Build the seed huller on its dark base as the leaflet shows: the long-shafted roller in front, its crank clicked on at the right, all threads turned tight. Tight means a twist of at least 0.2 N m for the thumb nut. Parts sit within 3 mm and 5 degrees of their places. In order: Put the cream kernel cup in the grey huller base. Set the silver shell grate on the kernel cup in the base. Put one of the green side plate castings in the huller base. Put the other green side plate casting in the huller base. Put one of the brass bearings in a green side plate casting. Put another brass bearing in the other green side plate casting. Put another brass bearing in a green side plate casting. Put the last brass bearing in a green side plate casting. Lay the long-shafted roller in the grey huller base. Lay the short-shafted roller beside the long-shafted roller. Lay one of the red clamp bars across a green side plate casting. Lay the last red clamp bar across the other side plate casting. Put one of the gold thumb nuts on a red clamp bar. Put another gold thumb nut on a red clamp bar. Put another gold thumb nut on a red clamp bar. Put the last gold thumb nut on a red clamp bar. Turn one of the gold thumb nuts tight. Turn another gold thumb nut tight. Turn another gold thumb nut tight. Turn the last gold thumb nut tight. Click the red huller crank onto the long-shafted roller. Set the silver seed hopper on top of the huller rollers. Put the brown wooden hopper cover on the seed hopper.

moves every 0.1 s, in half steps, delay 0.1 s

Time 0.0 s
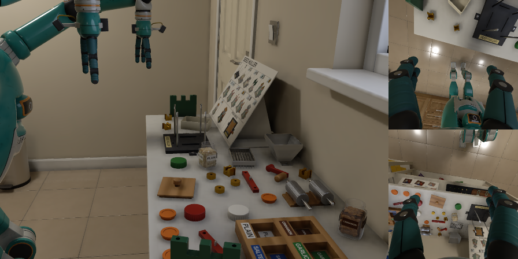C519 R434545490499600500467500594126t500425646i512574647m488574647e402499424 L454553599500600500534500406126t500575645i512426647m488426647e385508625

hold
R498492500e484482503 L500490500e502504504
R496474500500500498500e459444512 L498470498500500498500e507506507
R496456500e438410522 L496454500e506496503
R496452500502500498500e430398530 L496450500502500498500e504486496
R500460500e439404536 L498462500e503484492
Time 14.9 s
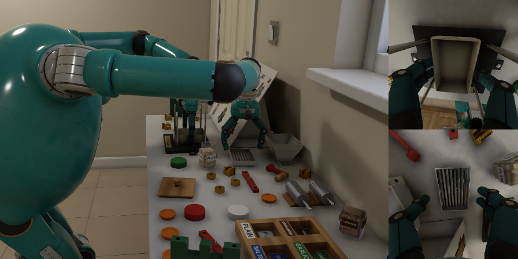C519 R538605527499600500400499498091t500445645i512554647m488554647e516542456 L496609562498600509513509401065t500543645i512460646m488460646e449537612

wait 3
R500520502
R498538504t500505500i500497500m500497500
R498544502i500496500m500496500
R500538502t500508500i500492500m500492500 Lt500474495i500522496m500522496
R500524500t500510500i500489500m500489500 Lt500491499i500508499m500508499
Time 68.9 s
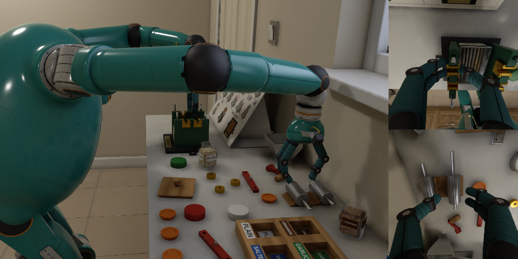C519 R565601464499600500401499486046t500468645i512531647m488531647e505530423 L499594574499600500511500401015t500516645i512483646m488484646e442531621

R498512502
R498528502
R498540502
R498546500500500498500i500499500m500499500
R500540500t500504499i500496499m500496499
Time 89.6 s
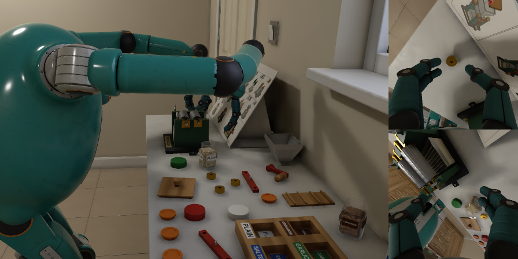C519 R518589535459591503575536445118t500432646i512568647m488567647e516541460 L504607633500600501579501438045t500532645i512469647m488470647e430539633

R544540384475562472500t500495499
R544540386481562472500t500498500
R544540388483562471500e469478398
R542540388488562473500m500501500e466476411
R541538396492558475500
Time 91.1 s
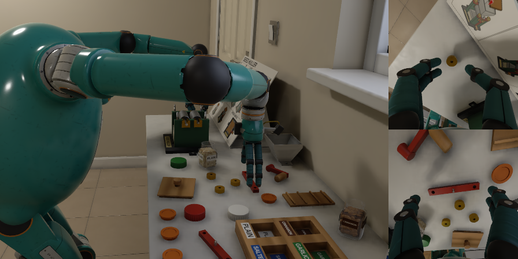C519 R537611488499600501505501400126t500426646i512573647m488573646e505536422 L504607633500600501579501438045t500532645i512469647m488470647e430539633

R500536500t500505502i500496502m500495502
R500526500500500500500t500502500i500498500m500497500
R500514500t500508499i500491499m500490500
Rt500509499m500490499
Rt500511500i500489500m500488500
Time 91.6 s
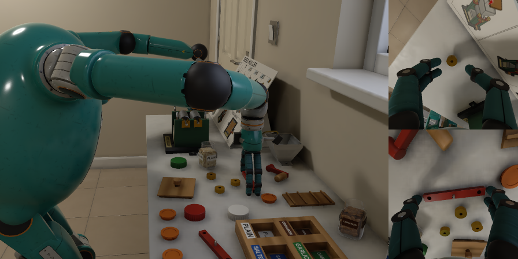C519 R537615488499600500506500400118t500431645i512566646m488566646e505538423 L504607633500600501579501438045t500532645i512469647m488470647e430539633

Rt500511500i500494500m500494500
Rt500511501i500493501m500493501
Rt500500501i500497501m500496501
Rt500507503i500489502m500489502
Rt500517504i500482503m500482503
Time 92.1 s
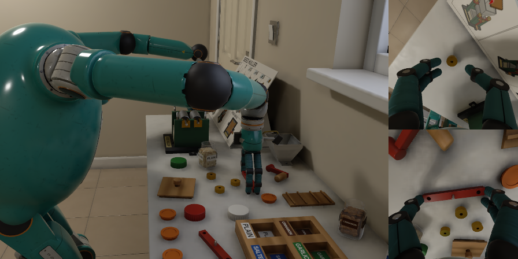C519 R537615488499600500506500400111t500434645i512564646m488562646e505538423 L504607633500600501579501438045t500532645i512469647m488470647e430539633

Rt500524503i500478502m500479502
Rt500524503i500479502
R500510500t500526502i500476502m500483501
R500508500t500526501i500473501
R500488500t500526501i500472501m500489500
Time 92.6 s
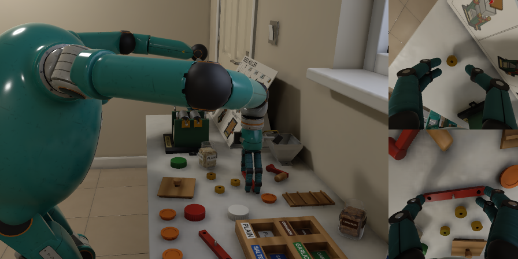C519 R537615488499600499506499400101t500439646i512565645m488549647e505538423 L504607633500600501579501438045t500532645i512469647m488470647e430539633

R498464502i500470502
R493446515502494500500t500521501i500469502m500491500
R483442532500484500500t500517501i500475502m500497500
R469444561500470500500t500511501i500479502m500503500
R456446590500458500500t500507501i500482503m500508501e527488554
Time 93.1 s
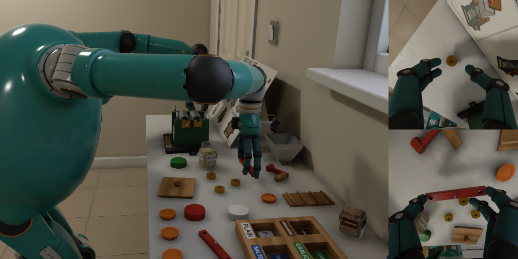C519 R534602495499600500518500402096t500439646i512566645m488540647e507535426 L504607633500600501579501438045t500532645i512469647m488470647e430539633

R447450603500450500500t500504500i500484502m500509500
R445450609500448500500t500503501i500486503m500508500
R443450609500446502500t500503500i500488502m500506499
R443450609500446502500t500504501
R445450609500448500500t500509502i500488502m500500499
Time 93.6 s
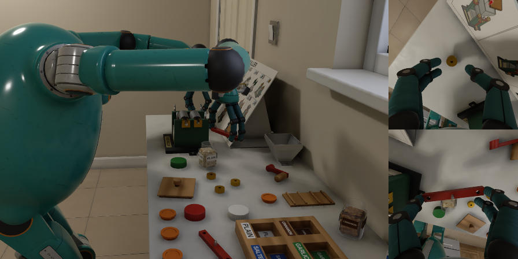C519 R519589524499600500563500422105t500434645i512563646m488551647e515533450 L504607633500600501579501438045t500532645i512469647m488470647e430539633

R445450609500448500500t500516502i500483502m500494500
R445452609500446500500t500523502i500478502m500489500
R443452609502446500500t500523502i500476502m500490501
R443454609502446502500t500523501i500474501m500491500e482474614
R443458609500446502500t500518501i500476502m500498500
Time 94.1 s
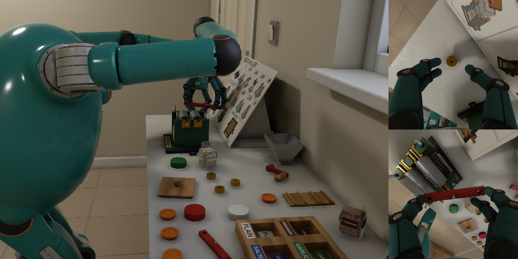C519 R504575554499600500593501462097t500438645i512565645m488540647e514528481 L504607633500600501579501438045t500532645i512469647m488470647e430539633

R448466599500446500500t500512501i500479502m500503500
R455480584502452500500t500508501i500481502m500507500
R473504555502462500500t500506501i500483502m500508500
R488530525502474500500t500506501i500485502m500507500
R497546508502486500500t500506501i500486502m500505500
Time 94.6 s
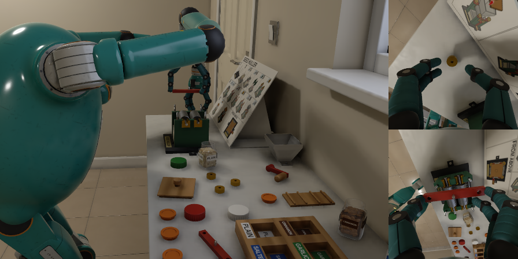C519 R494574572499600499600501501102t500436645i512564645m488547647e507527500 L504607633500600501579501438045t500532645i512469647m488470647e430539633

R500548502502492500500t500506501i500488502m500504500
R500530500t500506501
R500510500t500509502i500485502m500499500
Rt500514502i500482502m500495500
R500500498t500520502i500478502m500491500
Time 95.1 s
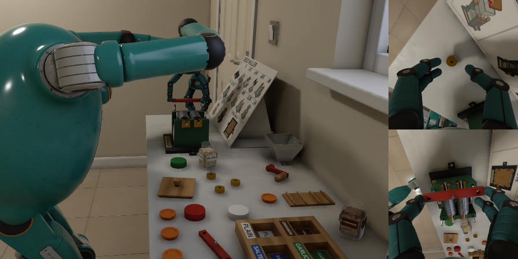C519 R494580573499600500600501505103t500436645i512563645m488549647e508531500 L504607633500600501579501438045t500532645i512469647m488470647e430539633

Rt500522502i500476502m500490500
R500504498498502498500t500519502i500478502m500495500
R502508498t500514502i500480502m500501500
R502510500t500510501i500482502m500505500
R500510500t500508501i500484502m500507500
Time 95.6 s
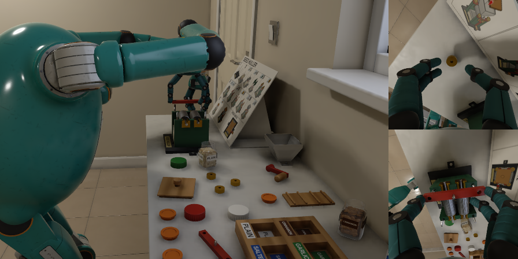C519 R494582572500600499600500504099t500437645i512564645m488543647e508531500 L504607633500600501579501438045t500532645i512469647m488470647e430539633

R500508500t500507501i500485502m500506500
R500508500t500506501i500487502m500505500
R500510500t500506501
R500510500498500500500
R500510500t500510502i500484502m500499500
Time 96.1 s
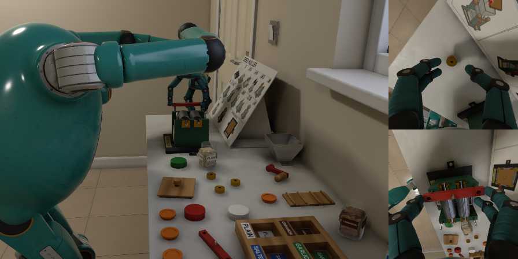C519 R494584572500600499600500504104t500435645i512563645m488549647e508533500 L504607633500600501579501438045t500532645i512469647m488470647e430539633

R500512500500500500500t500514502i500482502m500495500
R500512500t500519502i500479502m500492500
R500512500i500478502
R500510500t500517502i500480502m500497500
R500500500t500512502i500483502m500502500
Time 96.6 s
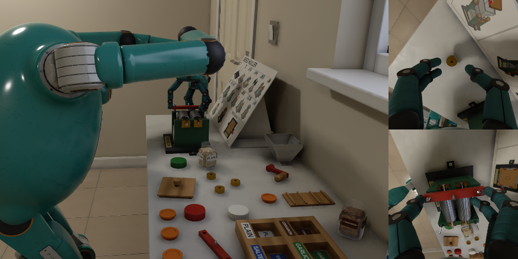C519 R494587572500600499600500504099t500437645i512564645m488542647e508534500 L504607633500600501579501438045t500532645i512469647m488470647e430539633

Rt500509501i500484502m500505499
hold
Rm500503500
Rt500510502
hold
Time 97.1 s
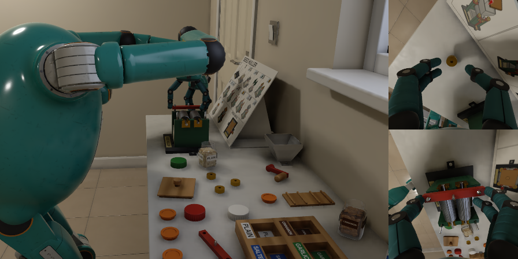C519 R494586572500600499600500504102t500436644i512564645m488547647e508534500 L504607633500600501579501438045t500532645i512469647m488470647e430539633

Rt500509502i500485502m500501500
Rt500508501
R502500502
R502502500t500509501
R498502498t500511502i500484502m500499500
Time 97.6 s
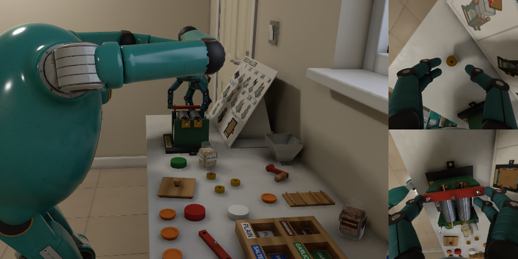C519 R494586572500600499600500504103t500435644i512563645m488548647e508534500 L504607633500600501579501438045t500532645i512469647m488470647e430539633

hold
R496502500
R498500504
hold
R502502502
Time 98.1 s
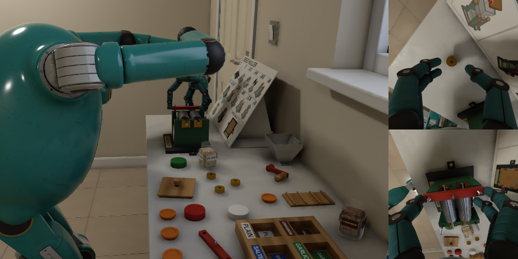C519 R494587573500600499600500504102t500436645i512563645m488547647e508534500 L504607633500600501579501438045t500532645i512469647m488470647e430539633

R502508500
R500512500
R500510498
R500508498
hold
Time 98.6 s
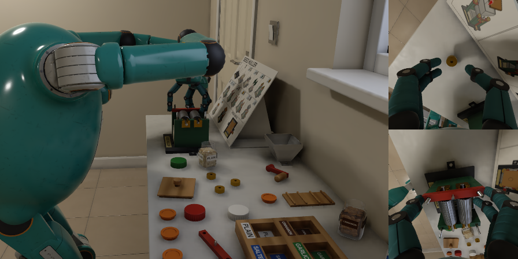C519 R494589572500600499600500504102t500436644i512563645m488547647e508535500 L504607633500600501579501438045t500532645i512469647m488470647e430539633

Rt500509502i500485502m500501500
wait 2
Rt500504501i500493501
Rt500500499i500501500m500499500
Rt500499500i500502500m500501500
Rt500497500i500503500m500503500
R500488500t500496500i500503500m500505500
R500468502t500494500i500506500m500514500
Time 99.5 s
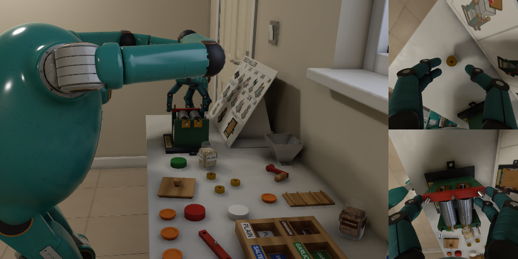C519 R494589572500600499600500504109t500432644i512567645m488550647e508535500 L504607633500600501579501438045t500532645i512469647m488470647e430539633

R486452499500506500500t500494501i500508501m500521500
R463450495500516500500t500497501i500503501
R456460482500526500500t500500501i500499501
R465474463500534500500
R488496433500542500500i500499501
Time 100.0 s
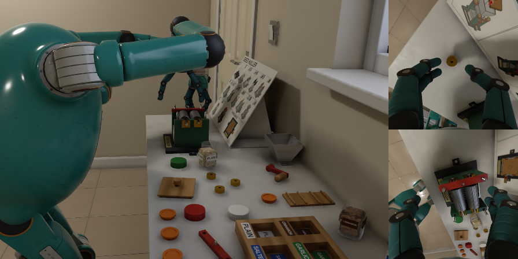C519 R486578568500600499599500486126t500427645i512572646m488571647e509529498 L504607633500600501579501438045t500532645i512469647m488470647e430539633

R509514399500550502500
R523528379500554502500
R529532377498554500500
R533536377498552500500
R537538378498550500500
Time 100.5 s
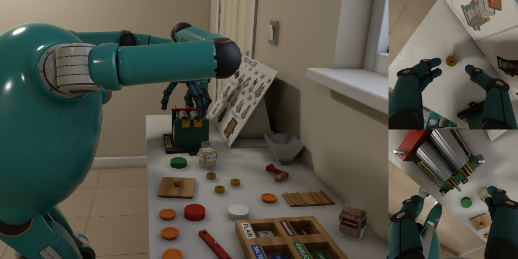C519 R493585534500600499578500437126t500427645i512572647m488571647e516533468 L504607633500600501579501438045t500532645i512469647m488470647e430539633

R537538378498548500500
R536536382500546500500e478496369
R530530403500538500500
R520522432498528500500
R511512461498516500500
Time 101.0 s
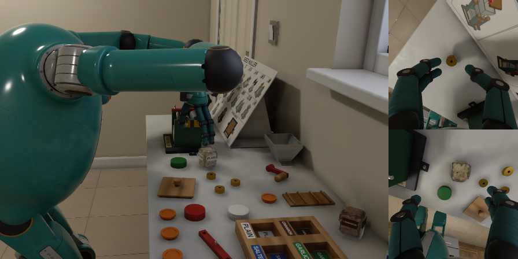C519 R500593510499600499553500415126t500427645i512572647m488571647e511533436 L504607632500600501579501438045t500532645i512469647m488470647e430539633

R505504486
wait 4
Rm500501500
Rt500498500i500502500m500502500
Rm500502500
Rt500498500i500502500
Rm500501500
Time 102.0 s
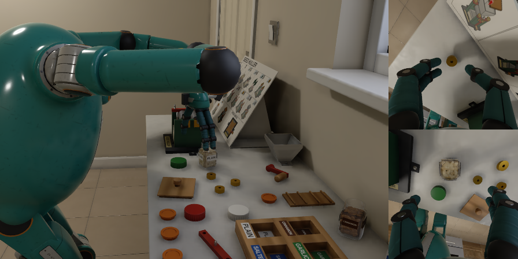C519 R501593508499600499551499414126t500425645i512574646m488574647e510533435 L504607633500600501579501438045t500532645i512469647m488470647e430539633

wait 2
R500502496500502500500t500501500i500499500m500499500
R502506476500512500500t500510500i500490500m500490500
R505508447500526500500t500513500i500488500m500488500
R510514411500542500500t500511500i500489500m500490500
R514520384500556500500t500508500i500489500m500490500
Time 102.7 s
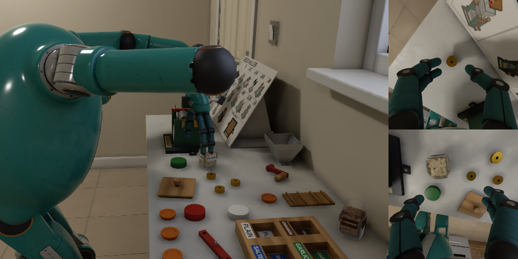C519 R502595497499600499534499406108t500437645i512562647m488562647e505530423 L504607633500600501579501438045t500532645i512469647m488470647e430539633

R513522372500562500500t500506500i500489500m500490500
R513520370500562500500t500506500i500489500m500490500
R513520370500562500500t500506500i500489500m500490500
R514522368500564500500t500507500i500489496m500490498
R514522368500564500500t500507500i500489492m500490495
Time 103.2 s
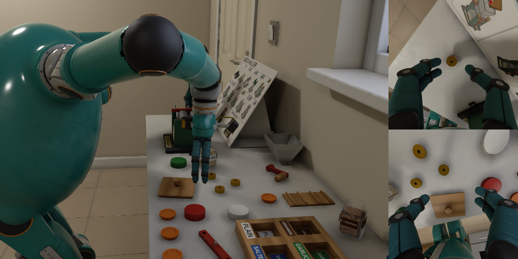C519 R506601462498600500475500403082t500446646i512545646m488547647e477514400 L504607633500600501579501438045t500532645i512469647m488470647e430539633

R514520366500562500500t500508500i500487485m500488489e413448474
R513520370498562500500t500508497i500489488m500487486
R513522370498564500500t500509493i500489492m500489489
R513522370498562500500t500509490i500490497m500490494
R513518378500558498500t500513487i500494499m500491498
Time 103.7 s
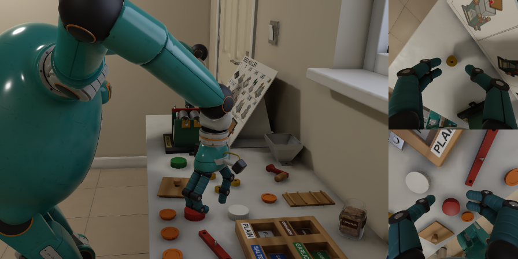C519 R509607427498600501425499434050t500460639i512527631m488529631e460503396 L504607633500600501579501438045t500532645i512469647m488470647e430539633

R510514405500546498500t500511490i500495499m500494499
R505510437498530500500t500508494i500495500m500495500
R501506470498514500500t500505498m500496500
R501502492t500504500
R500500500500500500500t500505500
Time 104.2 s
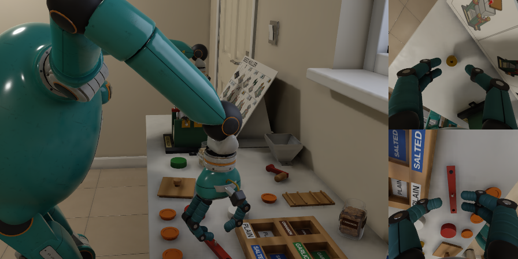C519 R511610412499600501411500455029t500473629i512520631m488520631e458502396 L504607633500600501579501438045t500532645i512469647m488470647e430539633

Ri500499499m500499499e498506496
Rt500507498i500496498m500496498
Rt500501500i500499500m500499500
R500502502t500504498i500496499m500496499
R500512504502500498500t500500501i500502501m500502501
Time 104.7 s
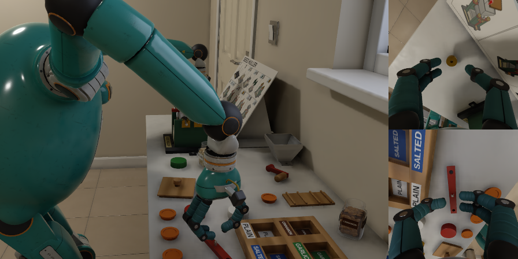C519 R511610412499600501411499455021t500479629i512517630m488518630e457502395 L504607633500600501579501438045t500532645i512469647m488470647e430539633

R500524504503500494500
R500534504
R500540504
R500536502500500498500
R500526500t500505500i500496500m500496500
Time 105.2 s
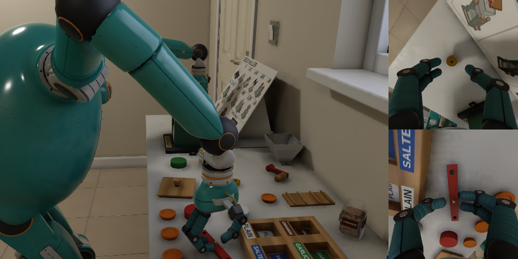C519 R511618413502600502411503455023t500479629i512519630m488520630e462505396 L504607633500600501579501438045t500532645i512469647m488470647e430539633

R500514500i500495500m500495500
Rt500505500
Rt500503500i500496501m500496501
Rt500498500i500499501m500496501
Rt500500499i500499500m500499500
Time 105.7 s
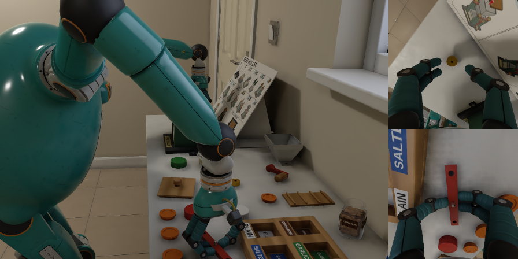C519 R511619413502600502411503455013t500484629i512515630m488515630e462505396 L504607633500600501579501438045t500532645i512469647m488470647e430539633

Rt500505496i500496498m500496498
Rt500511493i500492496m500494496
Rt500511494m500493497
Rt500510495i500492497m500492497
hold
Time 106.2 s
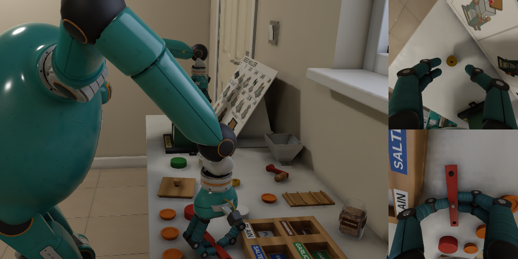C519 R511620413502600502411503455011t500486628i512514629m488514629e462506396 L504607633500600501579501438045t500532645i512469647m488470647e430539633

Rt500510495i500491497
R502500502m500491497
R502480500
R500460502502498500500
R497450514500496500500
R495452535500492500500
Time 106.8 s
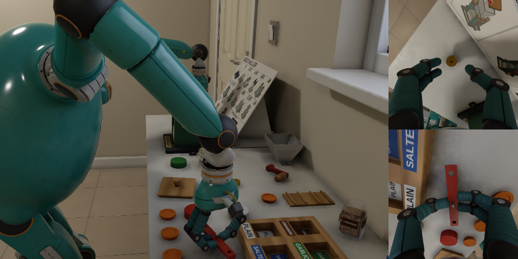C519 R511613414502600503411503454010t500485628i512513629m488513629e458502396 L504607633500600501579501438045t500532645i512469647m488470647e430539633

R492458571500482500500e488496499
R491464603500472500500e504506498
R489468621500468500500e524514502
R489470627500468502500e543522504
R489472627500468502500e557534507
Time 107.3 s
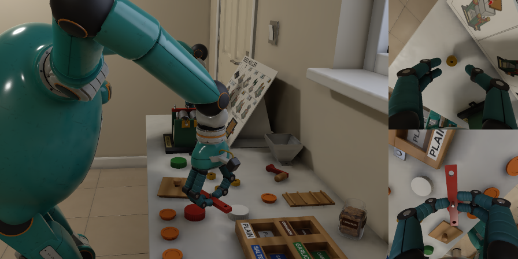C519 R508603441502600503425503434010t500485628i512513629m488513629e461504396 L504607633500600501579501438045t500532645i512469647m488470647e430539633

R487472628500466500500e571544512
R487472630500466500500
R489472627502468500500
R487474628502468502500
R487472628500468502500
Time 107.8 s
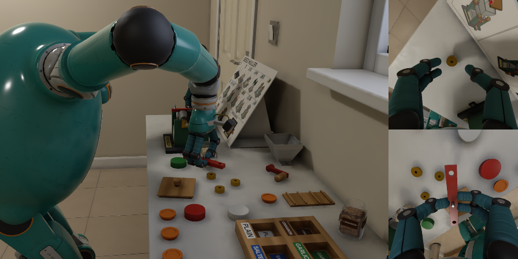C519 R505595476501600503450503414010t500485628i512513629m488513629e485519404 L504607633500600501579501438045t500532645i512469647m488470647e430539633

R487472628500468500500
R487472628502468500500e594546608
R487472628502466500500
R487470628500466500500
R487472628500468500500
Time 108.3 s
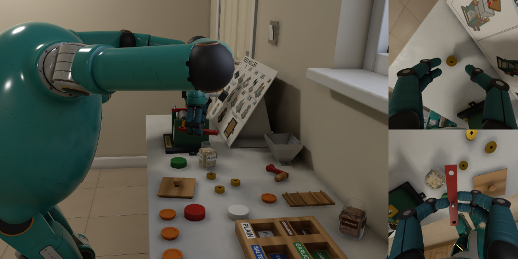C519 R501587510500600503479503402010t500485628i512513629m488513629e510531434 L504607633500600501579501438045t500532645i512469647m488470647e430538633

R487472630502468500500
R487472628502466500500
R487474622502468500500e513492625
R489482605502472500500
R493494579502480500500
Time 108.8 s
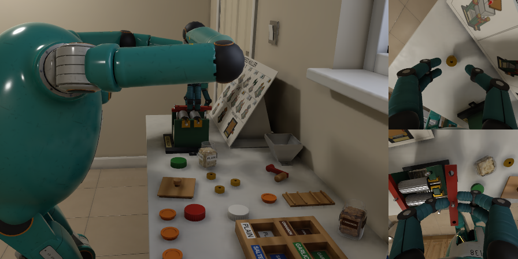C519 R498581543498600503508503400010t500485628i512513629m488513629e516532469 L504608633499600501579501438045t500532645i512469647m488470647e430539633

R496508547502488498500
R497524516
R500518502
hold
hold
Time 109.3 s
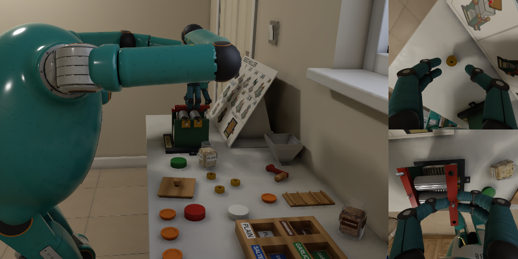C519 R497583549499600504513504401010t500485628i512513629m488513630e516534475 L504607633500600501579501438045t500532645i512469647m488470647e430539633

hold
R498502500
R498506498
R498510498498500500500
R498510500
R498510500
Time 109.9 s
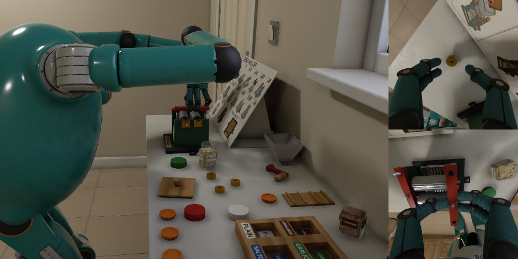C519 R497586549499600503513503401010t500485628i512513629m488513630e516535475 L504607633500600501579501438045t500532645i512469647m488470647e430539633

R500508500
R502508500
R500508500
R500510500t500510496i500491495m500491495
R500510500
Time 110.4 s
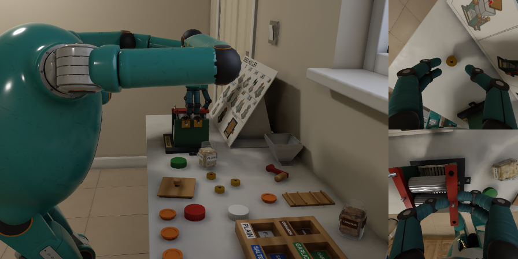C519 R497588549499600503513503401010t500486629i512513629m488513629e516536475 L504607633500600501579501438045t500532645i512469647m488470647e430539633

R500512500
R500512500
R500512500
R500510500
R500500500
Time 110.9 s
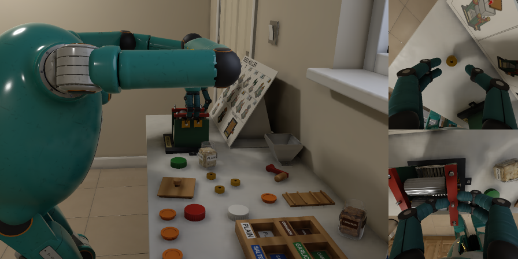C519 R497590549499600503513503401010t500486629i512513629m488513629e516538475 L504607633500600501579501438045t500532645i512469647m488470647e430539633

hold
hold
hold
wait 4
R502500502
hold
